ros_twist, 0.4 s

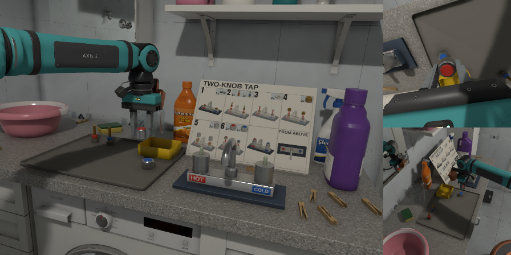R 673 -138 124, 0 -1 -100, -8 100 -1, 39. Camera -70 -622 381, 89 38 -26, 40 -91 4

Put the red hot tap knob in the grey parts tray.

twist: {linear: {x: 0.005, y: 0.097, z: -0.139}, angular: {x: 0.00, y: 0.00, z: 0.00}}
gripper: {position: 0.029}
